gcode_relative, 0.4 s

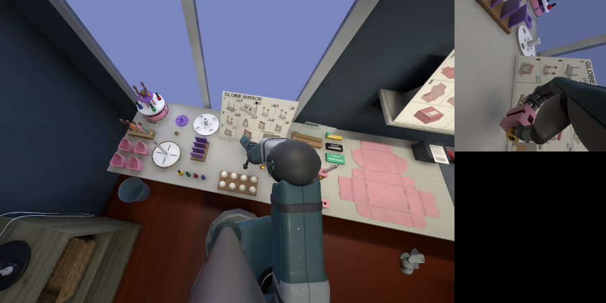R 147 589 103, 45 22 -87, -45 90 0, 35, tips 15 19 124, 24 70 125, 6 69 125. Base. Head 80 67. Camera -50 231 913, 7 38 -92, 99 -17 0

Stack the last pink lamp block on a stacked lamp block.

G91 G1 X43.9 Y-14.7 Z74.6 A-0.5 B1.6 C-6.0 S20.4
